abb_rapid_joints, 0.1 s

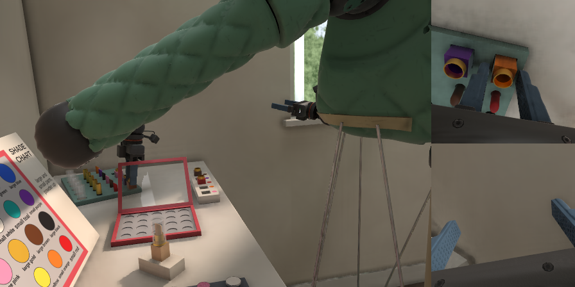R joints -25 88 -31 136 -72 -74 129, 510 -449 1004, 99 -2 17, -2 -100 1, 110. L joints 54 37 -72 98 55 -93 -57, 760 159 821, 6 13 -99, -91 41 0, 33. Torso joints 766. Base. Camera -110 883 1155, 57 -79 -20, -82 -58 -5
T_ROB_R: MoveAbsJ [-24.7,88.3,-31.0,136.1,-72.1,-73.6,128.9], vmax, fine, tool0;
T_ROB_R: g_MoveTo 110.0;
T_ROB_L: MoveAbsJ [54.2,36.8,-72.3,98.3,54.6,-92.9,-57.0], vmax, fine, tool0;
T_ROB_L: g_MoveTo 32.9;
Set_torso [766.2];
Set_base [0.0,0.0,0.0];

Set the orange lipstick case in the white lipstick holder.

T_ROB_R: MoveAbsJ [-24.7,88.3,-31.1,136.1,-72.2,-73.7,128.9], vmax, fine, tool0;
T_ROB_L: MoveAbsJ [54.0,36.8,-72.4,98.3,54.4,-92.7,-56.9], vmax, fine, tool0;
